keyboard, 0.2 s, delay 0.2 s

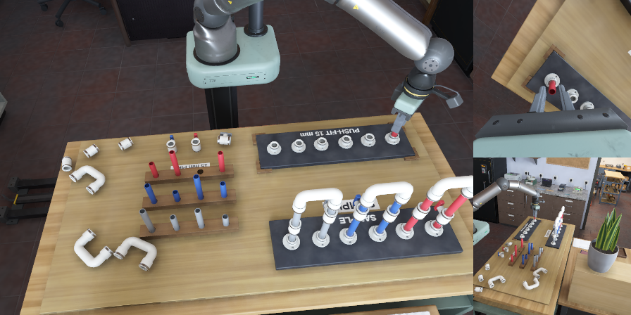R 417 716 640, 0 100 0, -65 0 -76, 25. Base. Camera 803, -3 80 60, 100 4 0

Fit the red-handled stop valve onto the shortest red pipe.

> a29 r21 s1 e3 z11
